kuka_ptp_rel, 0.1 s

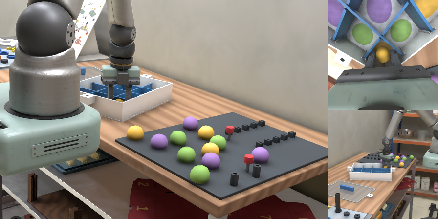R joints -37 42 -6 117 10 22 -41, 421 238 34, 0 0 -100, 90 -44 0, 39. Torso joints 589. Base. Camera -456 -892 499, 65 69 -31, 74 -66 8

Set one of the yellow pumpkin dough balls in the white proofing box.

PTP_REL {A1 0.05, A2 0.41, A3 0.10, A4 -0.05, A5 0.03, A6 -0.35, A7 0.01}
GRIP(38.0)
